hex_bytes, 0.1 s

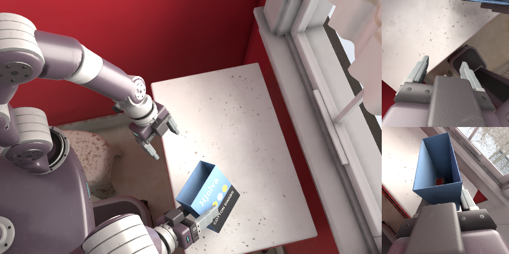R 30 900 145, 69 42 60, 71 -58 -40, 58. L -77 884 319, 29 93 -22, -60 0 -80, 79. Camera 1784, 0 92 38, 100 0 0

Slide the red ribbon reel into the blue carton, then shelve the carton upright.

84D6F77749158408756E36DE7E781A7FA83A80028A
